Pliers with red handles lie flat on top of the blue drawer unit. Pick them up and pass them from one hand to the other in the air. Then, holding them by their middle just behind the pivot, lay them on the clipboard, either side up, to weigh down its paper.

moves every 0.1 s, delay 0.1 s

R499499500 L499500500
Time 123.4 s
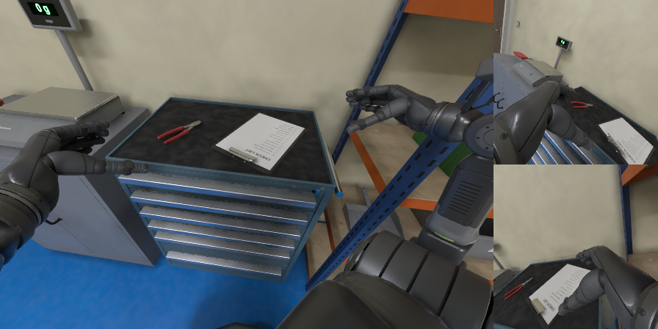C542 R561544352420549536526474593096t515488623i521606624m504606625r487607622l472604602e602603290 L448547313550540577576522439096t515512623i521394624m504394625r487393622l472396602e402598239

Lm500502500
Li498500500m500519499r500511501l500502501
Li496500500m500544485r500542494l502524507
Li495500500m502555462r502563467l506554496
Lm502541456r503551448l507561468
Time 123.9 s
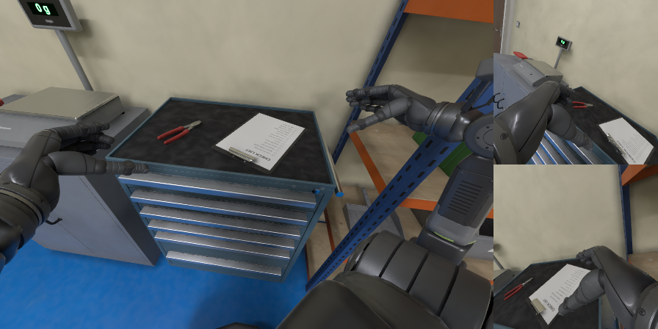C542 R561544352420549536526474593096t515488623i521606624m504606625r487607622l472604602e602603290 L448547313549540577576522439080t515512623i517394624m504439609r488437613l474423609e402598239

Li498500500m502518469l505539455
Ll501511465
Lm500501494l500500486
Lm500500495r500499495l501500495
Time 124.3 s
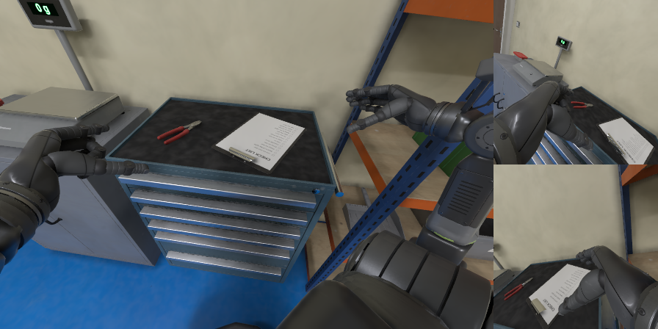C542 R561544352420549536526474593096t515488623i521606624m504606625r487607622l472604602e602603290 L448547313549540577576522439072t515512623i516395624m506457578r490461571l478462563e402598239

Rm500498500 Ll501499496
Ri498500500m500481499r500489501l500498501 Lr500500498l501500498
Ri496500500m500456485r500458494l502476507 Lr500500499l500499499
Ri495500500m502445462r502437467l506446496
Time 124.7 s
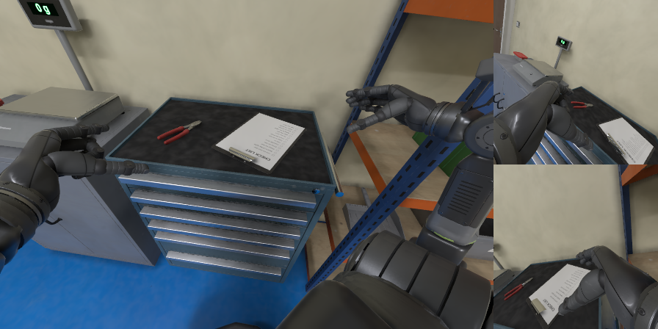C542 R561544352420549536526474593092t515488623i519606624m504584623r487590622l472598605e602603290 L448547313549540577576522439072t515512623i515395624m506457574r490460567l479462560e402598239

Rm502459456r503449447l507439468
Ri498500500m502482469r502477457l505461455
Rl501489465
Rm500499494r500500496l500501484
